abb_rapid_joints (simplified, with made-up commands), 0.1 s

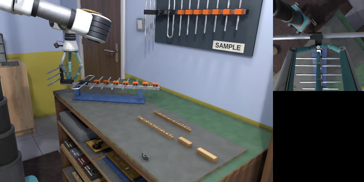R joints 70 21 -90 121 73 -93 86, 398 53 127, -5 0 -100, 97 23 -4, 20, tips 0 -16 199, 17 5 199, -13 8 199. Torso joints 486. Base. Camera -57 -1120 453, 58 75 -32, 79 -61 2
MoveAbsJ [69.9,21.1,-89.9,120.9,72.6,-93.1,85.9], v10, fine, tool0;
g_MoveTo 20.1;
Set_thumb [0.0,-15.7,199.0];
Set_index [17.2,5.3,199.4];
Set_middle [-13.4,7.9,198.9];
Set_torso [485.6];
Set_base [0.0,0.0,0.0];

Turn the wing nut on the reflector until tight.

MoveAbsJ [70.4,24.3,-88.3,123.7,73.1,-89.0,71.3], v150, fine, tool0;
g_MoveTo 22.5;
Set_thumb [0.0,-18.4,199.8];
Set_index [15.2,9.3,199.4];
Set_middle [-15.4,8.7,199.2];
Set_base [0.0,0.1,0.0];
